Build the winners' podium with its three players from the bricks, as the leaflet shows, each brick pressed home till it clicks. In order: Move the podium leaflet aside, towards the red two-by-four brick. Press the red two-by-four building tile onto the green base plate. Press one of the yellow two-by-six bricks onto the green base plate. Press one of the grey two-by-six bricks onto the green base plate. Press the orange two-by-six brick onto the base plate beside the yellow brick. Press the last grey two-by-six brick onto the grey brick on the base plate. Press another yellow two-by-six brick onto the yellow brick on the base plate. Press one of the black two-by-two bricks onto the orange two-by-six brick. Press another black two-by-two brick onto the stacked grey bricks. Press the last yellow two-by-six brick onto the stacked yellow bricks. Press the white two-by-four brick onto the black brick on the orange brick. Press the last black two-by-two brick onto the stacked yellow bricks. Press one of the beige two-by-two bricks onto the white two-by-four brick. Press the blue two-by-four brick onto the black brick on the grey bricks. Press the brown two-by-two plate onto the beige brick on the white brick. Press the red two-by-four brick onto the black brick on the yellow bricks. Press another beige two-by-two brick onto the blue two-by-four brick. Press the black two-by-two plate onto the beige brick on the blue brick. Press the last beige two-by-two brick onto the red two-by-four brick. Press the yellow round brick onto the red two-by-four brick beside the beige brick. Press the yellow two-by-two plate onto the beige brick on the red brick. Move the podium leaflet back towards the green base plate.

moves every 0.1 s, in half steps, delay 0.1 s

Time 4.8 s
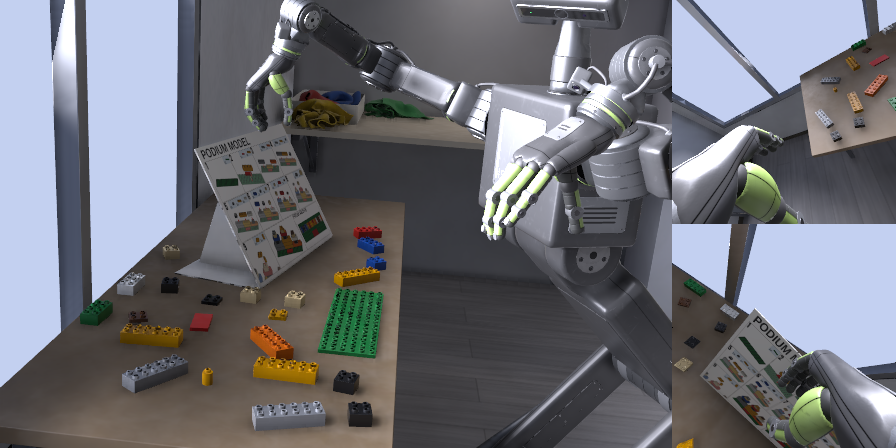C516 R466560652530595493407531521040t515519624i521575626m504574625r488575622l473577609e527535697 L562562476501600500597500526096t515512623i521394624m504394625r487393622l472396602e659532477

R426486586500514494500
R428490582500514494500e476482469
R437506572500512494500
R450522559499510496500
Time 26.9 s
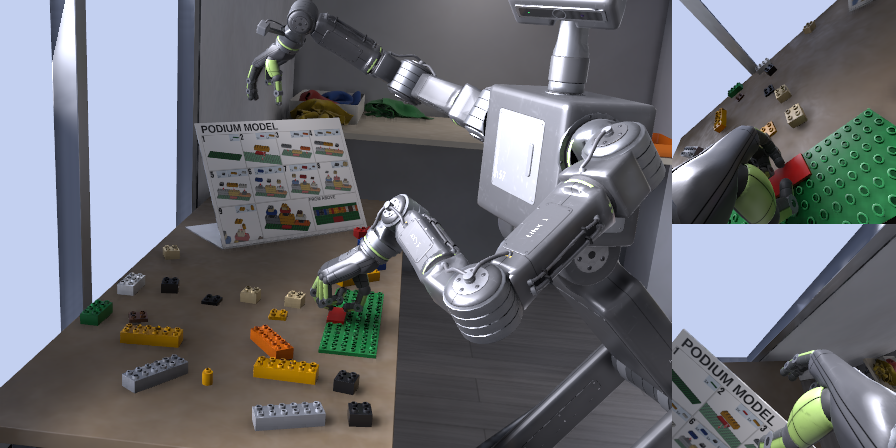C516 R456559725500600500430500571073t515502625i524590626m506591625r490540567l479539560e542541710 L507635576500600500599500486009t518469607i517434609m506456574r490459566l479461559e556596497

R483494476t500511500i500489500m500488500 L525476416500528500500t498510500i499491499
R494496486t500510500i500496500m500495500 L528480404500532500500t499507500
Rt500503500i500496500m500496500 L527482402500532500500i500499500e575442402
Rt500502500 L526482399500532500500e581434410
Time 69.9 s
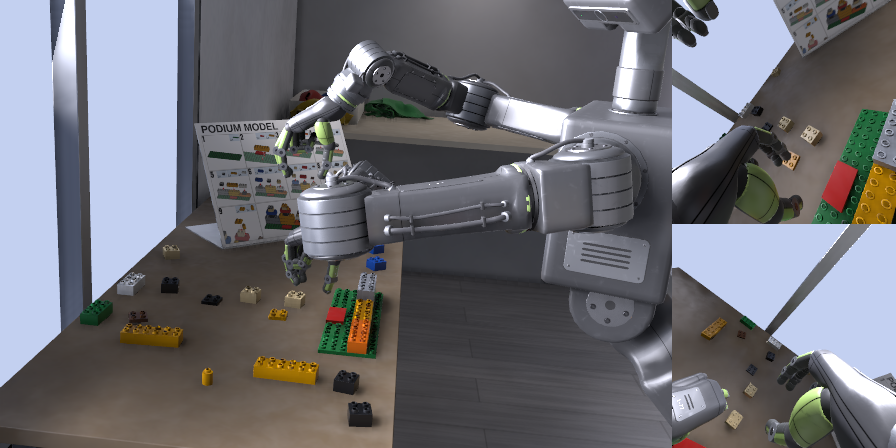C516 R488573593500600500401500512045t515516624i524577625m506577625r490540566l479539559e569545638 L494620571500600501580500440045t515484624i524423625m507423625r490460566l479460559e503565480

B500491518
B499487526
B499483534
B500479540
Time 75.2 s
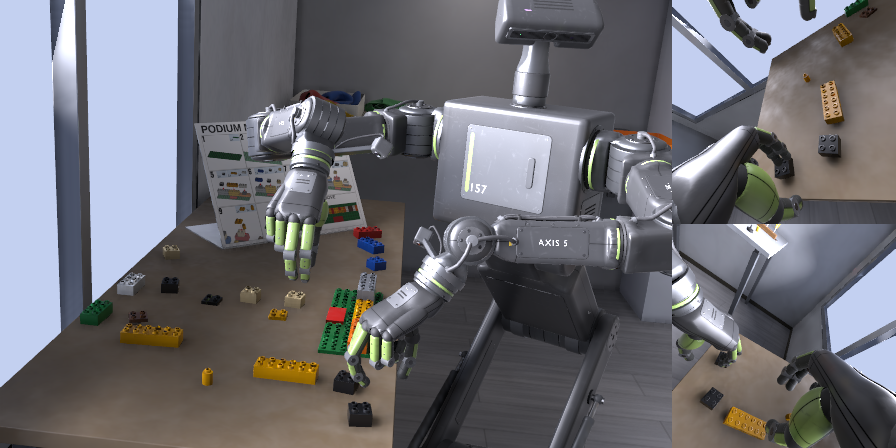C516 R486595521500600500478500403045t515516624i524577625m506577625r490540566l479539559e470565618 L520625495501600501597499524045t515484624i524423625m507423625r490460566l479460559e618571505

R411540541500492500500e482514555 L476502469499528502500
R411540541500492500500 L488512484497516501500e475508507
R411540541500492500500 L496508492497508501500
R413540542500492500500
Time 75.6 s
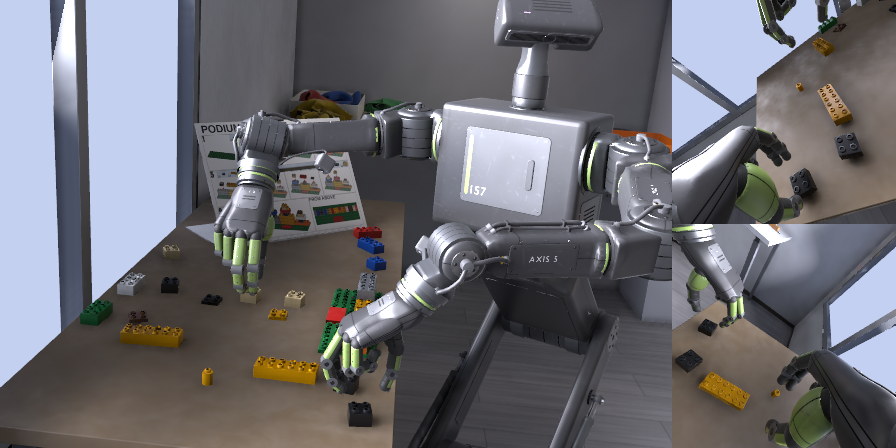C516 R466604529500600500484500401045t515516624i524577625m506577625r490540566l479539559e466568629 L515626489500600500600500506045t515484624i524423625m507423625r490460566l479460559e612572506

R413542542500492500500
R414540540500492500500
R412540539499492502500
R414540540499492502500
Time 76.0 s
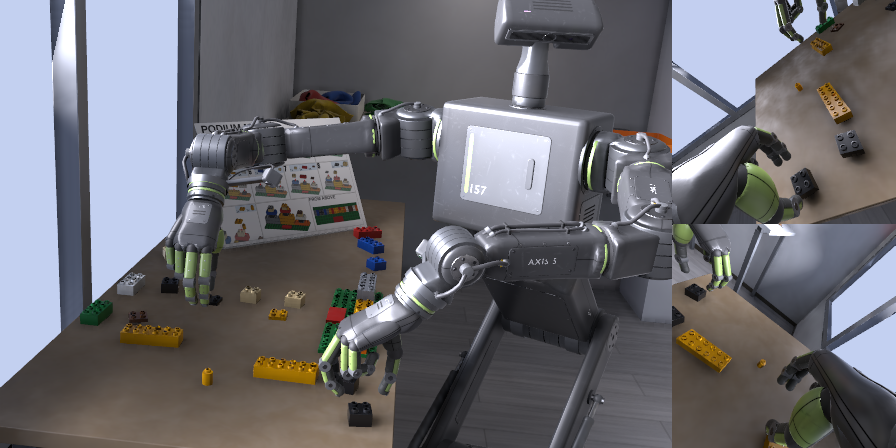C516 R447614538501600500490500401045t515516624i524577625m506577625r490540566l479539559e466573635 L515626489500600500600500505045t515484624i524423625m507423625r490460566l479460559e612573506

R423540536500494500500
R440538529500494500500
R462530519
R480522510
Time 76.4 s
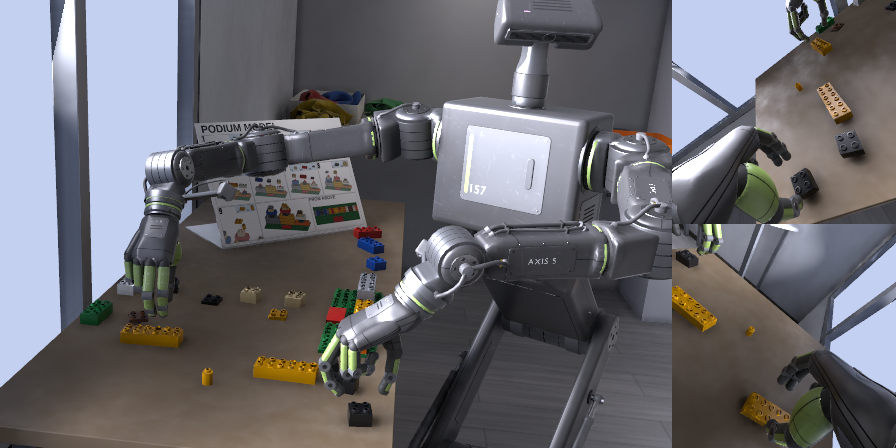C516 R431623545501600500494500400045t515516624i524577625m506577625r490540566l479539559e467576635 L514626489500600500600500505045t515484624i524423625m507423625r490460566l479460559e612573506

R494510505
R502502501
hold
hold
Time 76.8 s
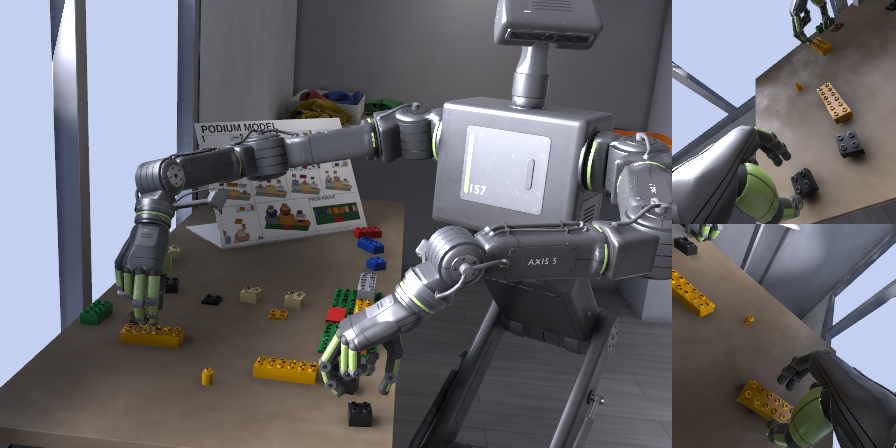C516 R429625546500600500494500400045t515516624i524577625m506577625r490540566l479539559e467577634 L515626489500600500600500505045t515484624i524423625m507423625r490460566l479460559e612573506

hold
R502496501
R503496499
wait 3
R503512499t501503500i500499500m500499500
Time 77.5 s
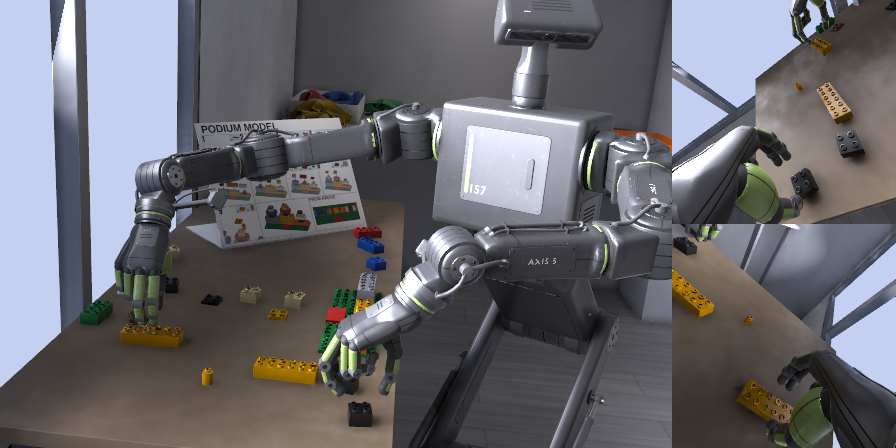C516 R429625546500600500494500400045t515516624i524577625m506577625r490540566l479539559e467577634 L515626489500600500600500505045t515484624i524423625m507423625r490460566l479460559e612573506

R501526498t501509500i500496500m500496500r500500499l500500499
R501532498t501503500i500498500m500499500r499500500l500500501
R502526501499502502500t500508499i500495499m500495499r500500498l500500499
R504518501t500496500i500501500m500501500r500500501l500500501
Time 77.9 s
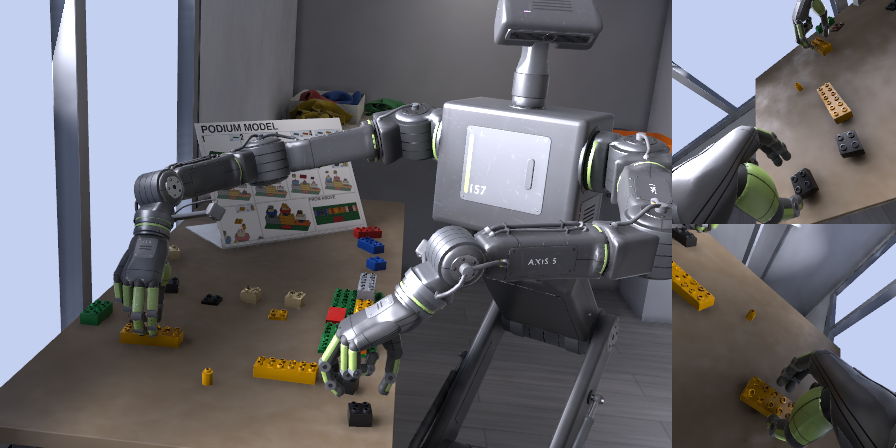C516 R429631545500600500494500400037t515522624i524574625m506574625r490540565l479539559e468580633 L514626489500600500600500505045t515484624i524423625m507423625r490460566l479460559e612573506

R502508501t500502500i500496500m500496500
R502504501t500502501m500496501
Rt500503500
Rt500503500i500496500m500495500
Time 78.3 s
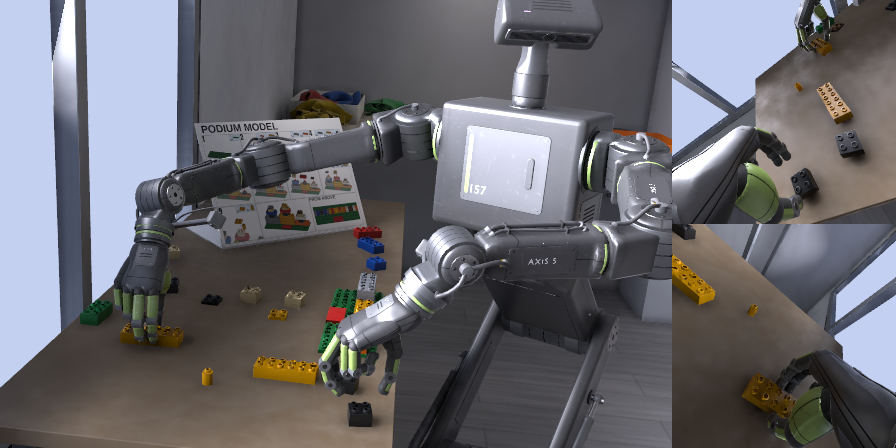C516 R429633545500600500494500400031t515524624i524570625m506570625r490540566l479539560e468581633 L514626489500600500600500505045t515484624i524423625m507423625r490460566l479460559e612573506

Rt500504500i500496500m500495500
Rt500499500m500500499
Rt500503499i499500500m500498499
Rt500510498i499497499m500495498r500500498l500500498
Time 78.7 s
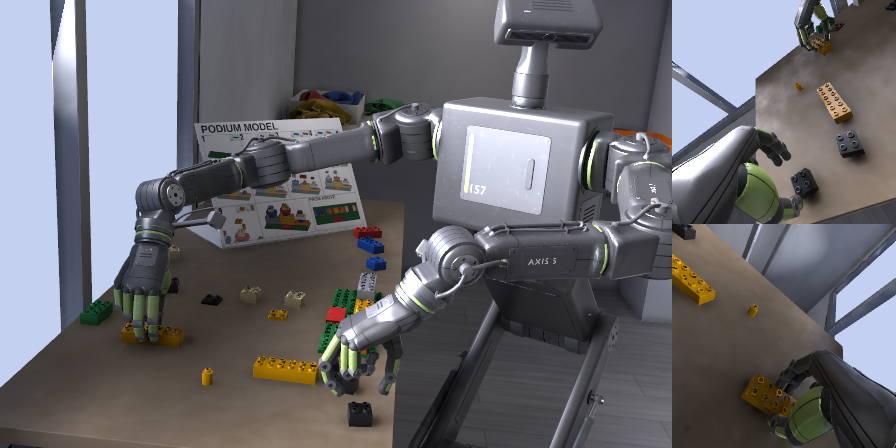C516 R429633545500600500494500400030t515523624i524568625m506568625r490540566l479539560e468581633 L515626489500600500600500505045t515484624i524423625m507423625r490460566l479460559e612573506

Rt501518495i499494498m500492497r500500497
Rt501518495i500492498m500491497l501500497
Rt501518495r500500497
Rt501517496i499492498m500490497r500500497l501501497
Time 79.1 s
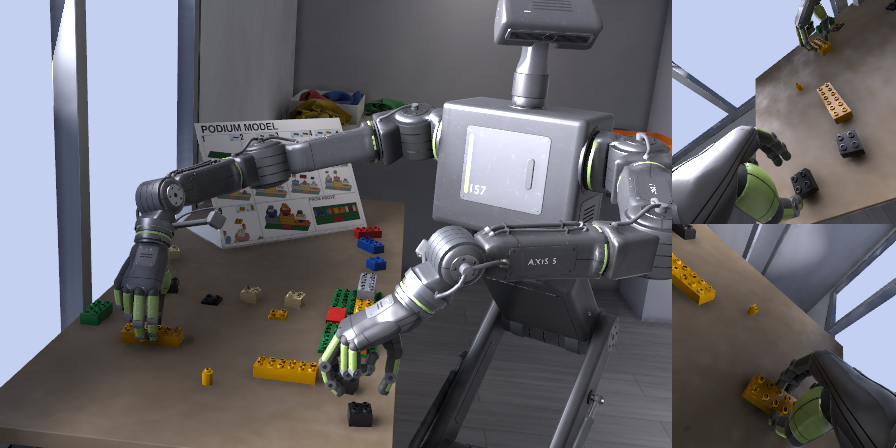C516 R429633545500600500494500400026t516526624i524568625m506567625r490540563l479539557e468581633 L514626489500600500600500505045t515484624i524423625m507423625r490460566l479460559e612573506

hold
Rr500500497l500500498
Rl500500498
Rr500501497l500500498
R504494501
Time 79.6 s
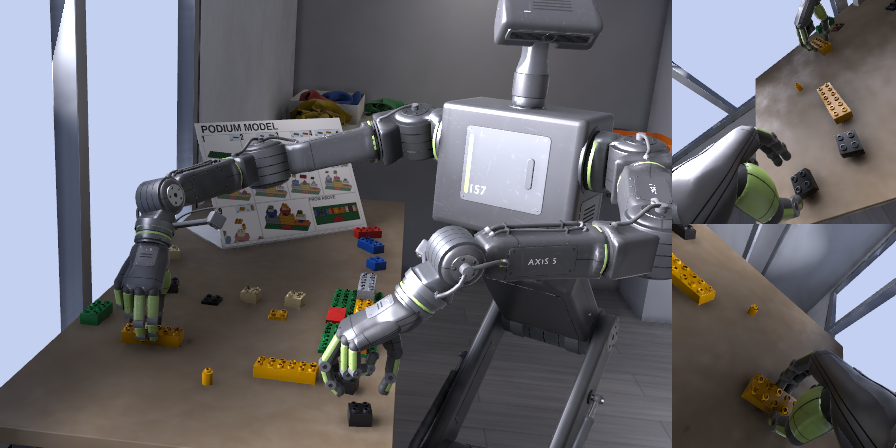C516 R429633545500600500494500400026t515526624i523568625m507567625r490540559l479540554e468581633 L515626489500600500600500505045t515484624i524423625m507423625r490460566l479460559e612573506

R510478503500496500500r500501498l500501498
R521462507500490500500e494480513
R549460518500476500500r499501498
R579468529500462500500
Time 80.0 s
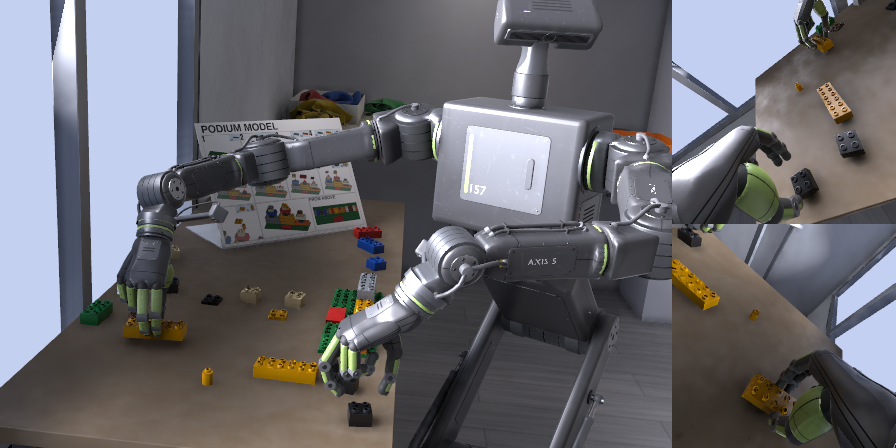C516 R432628546500600500499500400026t515526624i523568625m507567625r490541557l478541552e467578637 L514626489500600500600500505045t515484624i524423625m507423625r490460566l479460559e612573506

R596478535500454500500
R600484536501452498500
R600486536501450498500
R602488537501450498500
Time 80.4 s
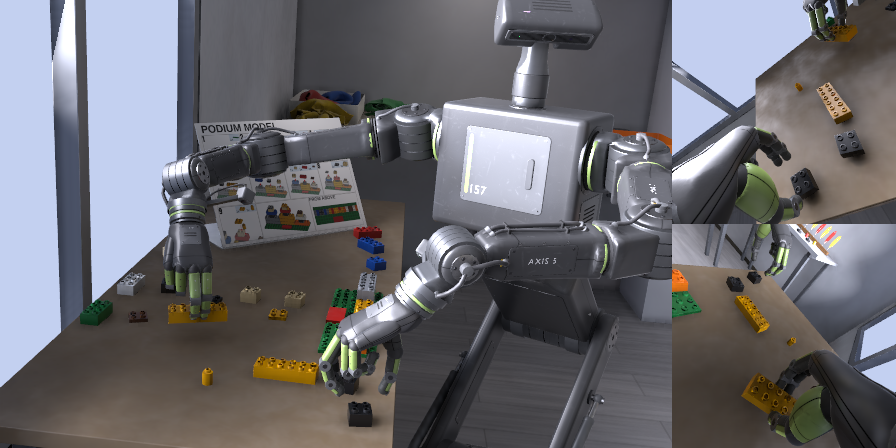C516 R452624553499600500532500405026t516526624i523568625m507567625r490542556l478541551e466578647 L515626489500600500600500505045t515484624i524423625m507423625r490460566l479460559e612573506

R602486537501450498500
R602488537501450498500e500496519
R602486537501450498500e500496513
R602486537501450498500e500498506
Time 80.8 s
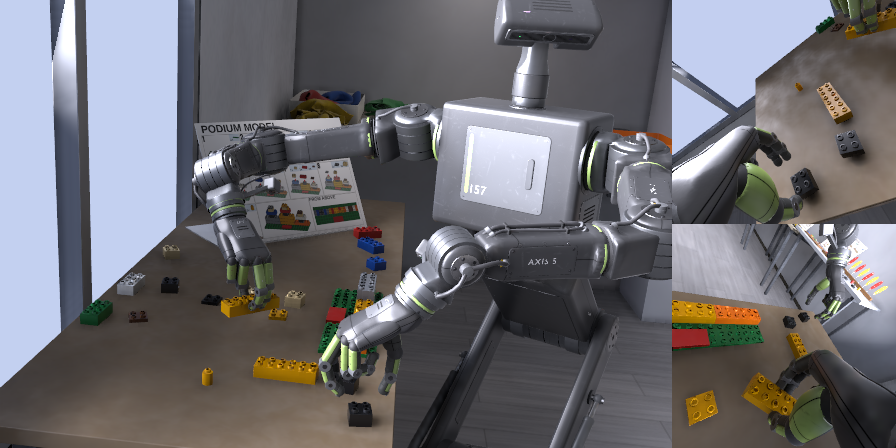C516 R473622561499600500564500423026t516526624i523568625m507567625r490542556l478541551e466577651 L515626489500600500600500505045t515484624i524423625m507423625r490460566l479460559e612573506

R602486537500450500500
R602488537500450500500
R602486537501450498500
R600486536501452498500
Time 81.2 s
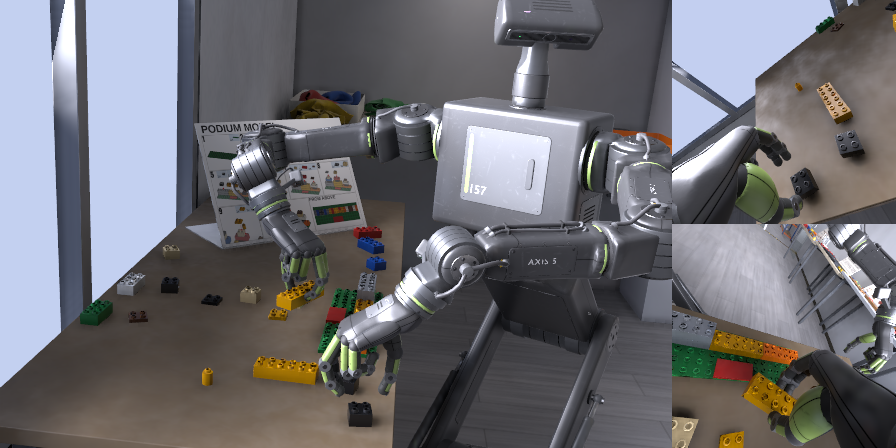C516 R494620569499600500587501451026t516526624i523568625m507567625r490542556l478541551e466578651 L515626489500600500600500505045t515484624i524423625m507423625r490460566l479460559e612573506

R592490534501454498500
R583494529501460498500
R564498523501470498500
R545502516500478500500e500500481
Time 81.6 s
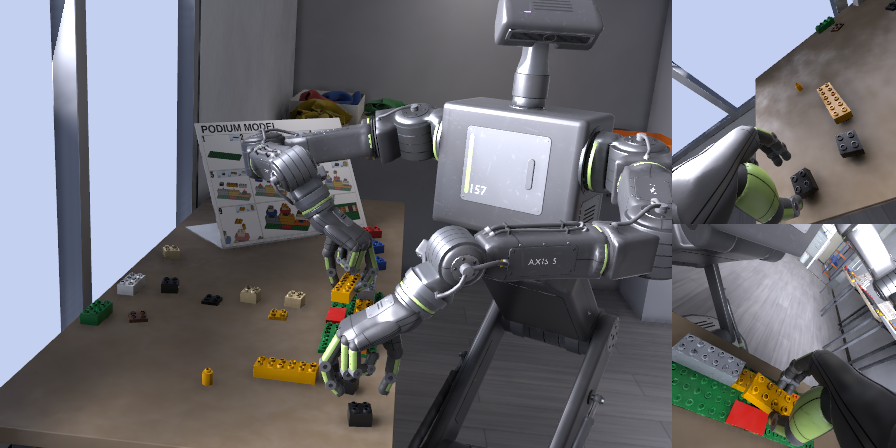C516 R513619575500600500598500481026t516526624i523568625m507567625r490542556l478541551e467580646 L515626489500600500600500505045t515484624i524423625m507423625r490460566l479460559e612573506

R526506510500486500500
R513506504
R506506502
R504502501
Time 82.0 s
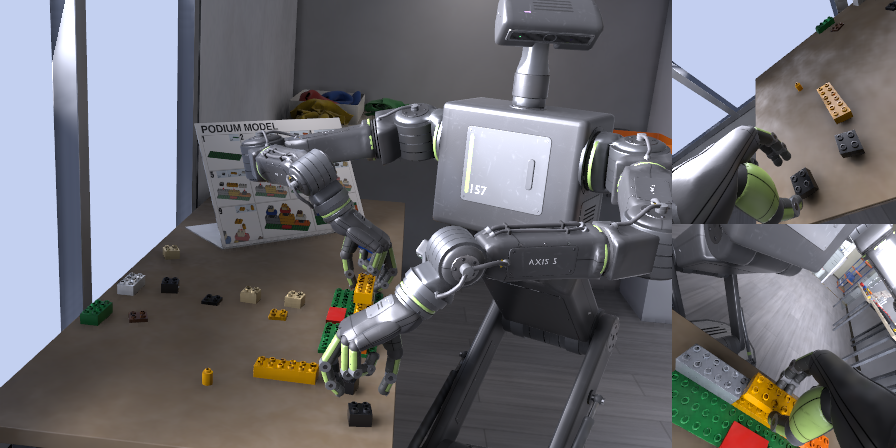C516 R518620577500600500599500489026t516526624i523568625m507567625r490542556l478541551e467580645 L515626489500600500600500505045t515484624i524423625m507423625r490460566l479460559e612573506

R502498501500498500500
R502498501
R502498501500500500500
hold
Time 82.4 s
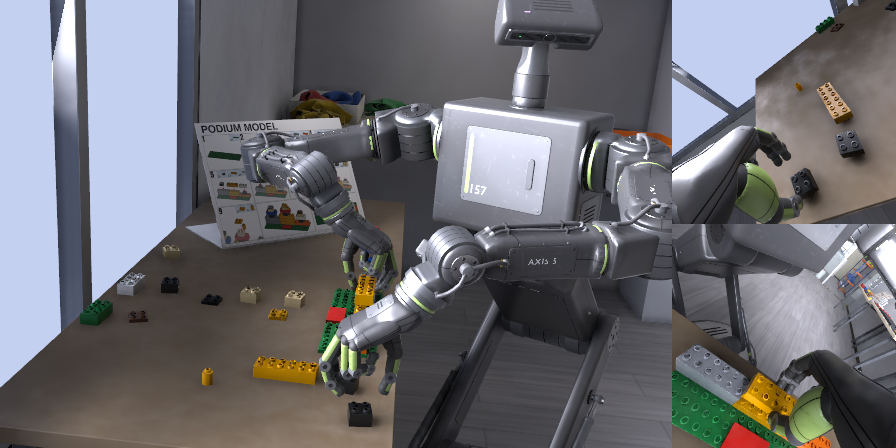C516 R518621577500600500599500490026t516526624i523568625m507567625r490542556l478541551e467580644 L515626489500600500600500505045t515484624i524423625m507423625r490460566l479460559e612573506

hold
R499506497497500501500
R497514495
R499518497498500499500
R502518501
